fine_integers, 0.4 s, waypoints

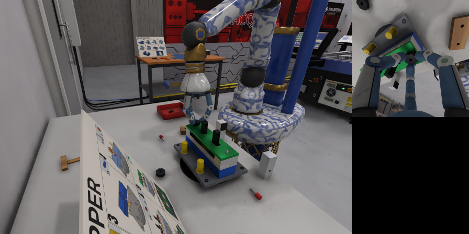R 490 49 125, 5 15 -99, -98 -17 -8, 21, tips 0 -18 145, 17 9 146, -16 9 146. Base. Camera 899 411 394, -60 -67 -44, -75 66 2
48965,4857,12482,-22903,19207,861,2139,0,-1791,14534,1731,927,14580,-1607,923,14600,0,0,0

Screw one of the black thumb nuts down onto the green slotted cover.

48943,4885,12306,-28307,9374,18,2711,0,-2091,14534,1931,927,14480,-1930,1168,14627,12,-4,-1
